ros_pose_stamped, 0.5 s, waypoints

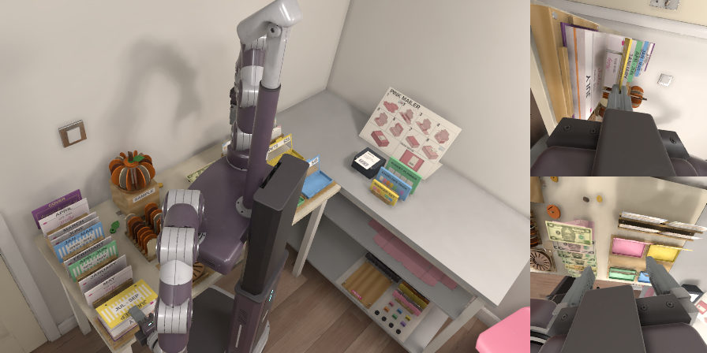R 205 -421 371, 0 0 -100, 1 -100 0, 94. L 133 360 116, 93 -32 -20, 19 -7 98, 2. Base. Camera -369 819 1434, 22 -67 -71, -89 -44 13
right_pose: {position: {x: 0.2050, y: -0.4213, z: 0.3714}, orientation: {x: -1.000, y: -0.004, z: -0.001, w: 0.002}}
right_gripper: {position: 0.0940}
left_pose: {position: {x: 0.1326, y: 0.3596, z: 0.1164}, orientation: {x: 0.632, y: 0.447, z: 0.368, w: 0.515}}
left_gripper: {position: 0.0018}
base: {forward: 0.0000, left: 0.0000, turn_left: 0.000}

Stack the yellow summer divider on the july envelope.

right_pose: {position: {x: 0.2051, y: -0.4214, z: 0.3714}, orientation: {x: -1.000, y: -0.004, z: -0.001, w: 0.002}}
left_pose: {position: {x: 0.1329, y: 0.3592, z: 0.1026}, orientation: {x: 0.632, y: 0.448, z: 0.368, w: 0.514}}
left_gripper: {position: 0.0000}
base: {forward: 0.0001, left: 0.0000, turn_left: 0.000}
